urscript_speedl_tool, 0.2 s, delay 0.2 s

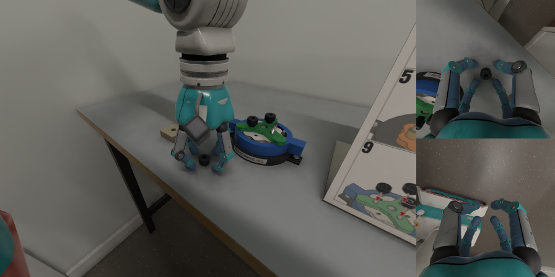R 208 564 -511, -1 100 -1, -87 -2 -49, 30, tips 0 -22 123, 21 0 123, 0 22 123, -21 0 123. L -6 178 202, -1 100 0, -74 -1 -67, 41, tips 0 28 123, 27 0 124, 0 -27 123, -27 0 123. Base. Head 34 34. Camera 1015, 0 57 82, 100 0 0

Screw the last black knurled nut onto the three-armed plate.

speedl(in_tool([0.000, 0.000, 0.000, 0.00, 0.00, 0.00]), a=5) # right
rq_move(194) # right
set_thumb([0.000, 0.000, 0.000]) # right
set_index([0.000, 0.000, 0.000]) # right
set_middle([0.000, 0.000, 0.000]) # right
set_ring([0.000, 0.000, 0.000]) # right
speedl(in_tool([0.000, 0.000, 0.000, 0.00, 0.00, 0.00]), a=5) # left
rq_move(204) # left
set_thumb([0.000, -0.014, 0.000]) # left
set_index([-0.011, 0.000, 0.000]) # left
set_middle([0.000, 0.011, 0.000]) # left
set_ring([0.009, 0.000, 0.000]) # left
set_base([0.000, 0.000, 0.00])
set_head([0.00, 0.00])
